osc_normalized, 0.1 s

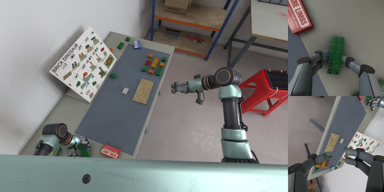R 491 -148 263, 22 60 -77, -23 80 55, 40, tips 0 -29 129, 12 28 131, -12 28 131. L 238 348 22, -17 -17 -97, -72 69 0, 28, tips 0 21 145, 12 -23 147, -12 -25 147. Base. Head 2 60. Camera 117 2 852, 50 2 -87, 3 -100 0

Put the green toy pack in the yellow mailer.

[0.003, -0.001, -0.002, 0.000, 0.000, 0.000, 0.36, 0.000, 0.000, 0.000, 0.000, 0.000, 0.000, 0.000, 0.000, 0.000, 0.000, 0.000, 0.000, 0.000, 0.000, 0.000, 0.81, 0.000, 0.000, 0.000, 0.000, 0.000, 0.000, 0.000, 0.000, 0.000, 0.000, 0.000, 0.000, 0.000, 0.000]
